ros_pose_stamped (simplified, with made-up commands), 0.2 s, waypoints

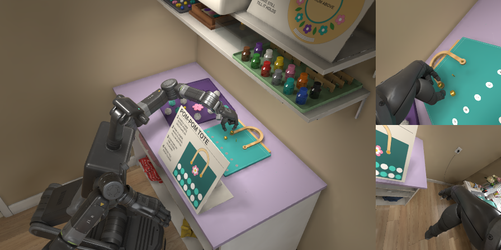R 320 -346 1043, 0 0 -100, 100 0 0, 96, tips 15 -12 123, 21 106 124, 4 106 125, -13 107 122, -28 104 102. L 626 286 882, 0 -1 -100, -97 -25 0, 15, tips 15 -26 124, 15 -69 125, 6 -43 74, -10 -40 66, -22 -39 59. Base. Camera 514 -955 2060, -6 73 -68, 100 6 -3
right_pose: {position: {x: 0.3201, y: -0.3458, z: 1.0433}, orientation: {x: -0.707, y: -0.707, z: 0.001, w: 0.000}}
right_gripper: {position: 0.0960}
right_thumb: {thumb_x: 0.0149, thumb_y: -0.0120, thumb_z: 0.1231}
right_index: {index_x: 0.0211, index_y: 0.1056, index_z: 0.1242}
right_middle: {middle_x: 0.0039, middle_y: 0.1063, middle_z: 0.1253}
right_ring: {ring_x: -0.0126, ring_y: 0.1067, ring_z: 0.1216}
right_little: {little_x: -0.0282, little_y: 0.1043, little_z: 0.1022}
left_pose: {position: {x: 0.6260, y: 0.2863, z: 0.8820}, orientation: {x: 0.790, y: -0.613, z: 0.004, w: 0.002}}
left_gripper: {position: 0.0151}
left_thumb: {thumb_x: 0.0148, thumb_y: -0.0258, thumb_z: 0.1239}
left_index: {index_x: 0.0153, index_y: -0.0685, index_z: 0.1251}
left_middle: {middle_x: 0.0061, middle_y: -0.0433, middle_z: 0.0740}
left_ring: {ring_x: -0.0102, ring_y: -0.0399, ring_z: 0.0662}
left_little: {little_x: -0.0216, little_y: -0.0389, little_z: 0.0593}
base: {forward: 0.0000, left: 0.0000, turn_left: 0.000}

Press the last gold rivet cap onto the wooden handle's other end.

right_pose: {position: {x: 0.3200, y: -0.3454, z: 1.0436}, orientation: {x: -0.707, y: -0.707, z: 0.000, w: 0.001}}
left_pose: {position: {x: 0.6338, y: 0.2793, z: 0.8813}, orientation: {x: 0.776, y: -0.612, z: -0.119, w: -0.096}}
left_gripper: {position: 0.0147}
left_thumb: {thumb_x: 0.0147, thumb_y: -0.0264, thumb_z: 0.1239}
left_index: {index_x: 0.0153, index_y: -0.0678, index_z: 0.1251}
left_middle: {middle_x: 0.0057, middle_y: -0.0436, middle_z: 0.0737}
left_ring: {ring_x: -0.0102, ring_y: -0.0399, ring_z: 0.0664}
left_little: {little_x: -0.0214, little_y: -0.0390, little_z: 0.0592}
base: {forward: 0.0001, left: -0.0001, turn_left: 0.000}
